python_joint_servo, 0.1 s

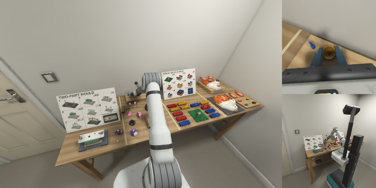R joints 16 55 83 88 29 63, 813 -104 44, 68 31 -66, 41 -91 0, 31. Torso joints 492. Base. Camera 3 118 715, 72 -29 -63, -37 -93 0
arm.servo_j([0.281, 0.958, 1.449, 1.531, 0.511, 1.108])
arm.gripper.move(0.031)
torso.move(0.492)
base.move(0.000, 0.000, 0.000)

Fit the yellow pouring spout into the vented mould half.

arm.servo_j([0.281, 0.953, 1.449, 1.524, 0.511, 1.116])
arm.gripper.move(0.027)
